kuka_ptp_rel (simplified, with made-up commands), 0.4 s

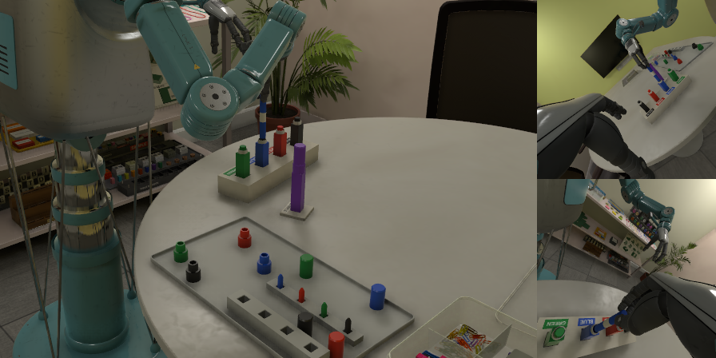R joints -11 47 23 131 83 -87 -39, 313 -311 222, 1 2 -100, 47 88 2, 7, tips 15 36 124, 21 58 125, 4 58 125. L joints 61 24 -60 88 90 -60 -41, 479 -11 234, 1 -26 -97, -4 97 -26, 96, tips 15 12 123, 21 -106 124, 4 -106 125. Torso joints 352. Base. Camera -721 -1360 747, 64 63 -45, 71 -70 2

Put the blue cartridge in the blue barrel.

R: PTP_REL {A1 -0.65, A2 -0.62, A3 -0.63, A4 -0.52, A5 -0.95, A6 0.73, A7 -1.09}
R: GRIP(0.0)
